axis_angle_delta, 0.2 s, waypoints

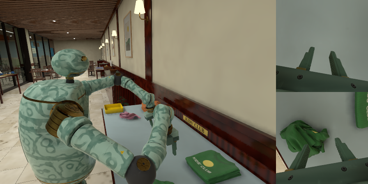R 477 -222 193, 10 0 -99, 99 1 10, 64. L 571 137 167, 26 0 -97, -97 -1 -26, 39. Base. Camera 167 -831 659, 27 93 -23, 96 -28 -3

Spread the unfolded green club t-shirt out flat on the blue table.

right position: -2.7 -4.4 0.7; rotation: -0.08 1.00 0.00 2.9; gripper: 6.8
left position: 0.0 0.0 0.0
base: 0.0 0.0 0.0
